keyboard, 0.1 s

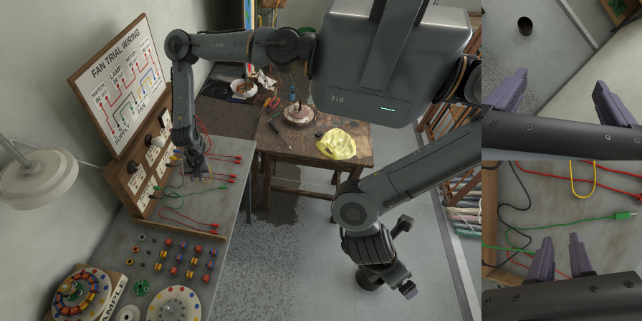R -228 917 693, -16 98 12, 97 13 20, 24. L 322 653 205, 52 85 2, 39 -22 -89, 94. Camera 1040, -3 76 65, 100 4 0

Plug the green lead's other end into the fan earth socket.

R> d10 f5 w3 e7 l3
